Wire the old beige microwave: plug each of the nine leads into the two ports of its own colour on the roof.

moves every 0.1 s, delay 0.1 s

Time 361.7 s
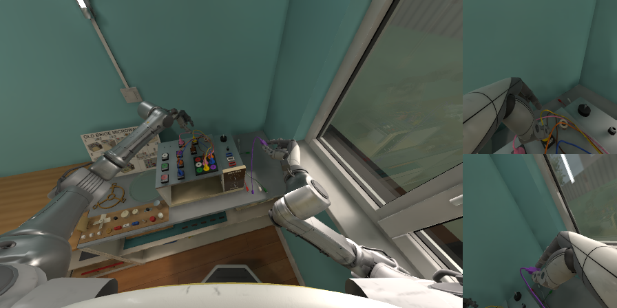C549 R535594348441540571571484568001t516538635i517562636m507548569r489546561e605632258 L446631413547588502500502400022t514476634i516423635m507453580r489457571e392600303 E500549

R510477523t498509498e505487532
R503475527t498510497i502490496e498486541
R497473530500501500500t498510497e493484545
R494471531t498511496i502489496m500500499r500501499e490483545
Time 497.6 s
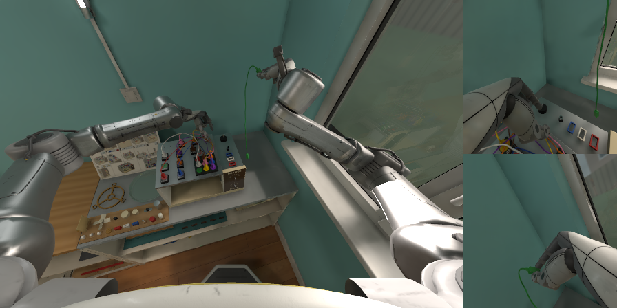C549 R527547388443539572573484566001t516538634i517561636m507549568r489546561e603586315 L475625398544588484465501406022t514476634i516423636m507453580r489457572e387573313 E500549

R494467493t500508497e492480513 L524506505500504499500
R497480495t499507498e495488508 L524506505500503499500
Rt499507498 L524506504500503500500
Rt499507498 L524506504500504500500
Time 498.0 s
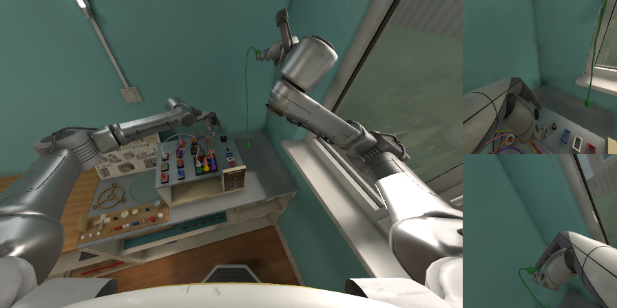C549 R525537386442539572572484567001t516537634i517561636m507549568r489546561e601579319 L485628400544588481459501409022t514476634i516423636m507453580r489457572e396575318 E500549

Rt499508498 L524506504500504500500
Rt499508498 L524507504500503500500
Rt499508498 L524506504500503500500
Rt499508498 L523506504500504500500
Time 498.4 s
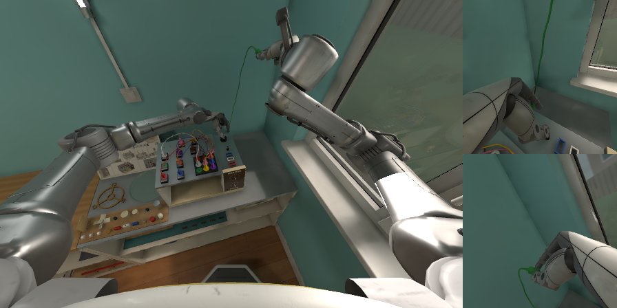C549 R525537386442539572572484567001t516538634i517561636m507549568r489546561e600579319 L495631403543587478454500411022t514476634i516423636m507453580r489457572e406577323 E500549

Rt499508498 L523506504500504500500
Rt499508497 L520505503501503500500
Rt499508497 L514503501501502500500
Rt499508497 L508501500
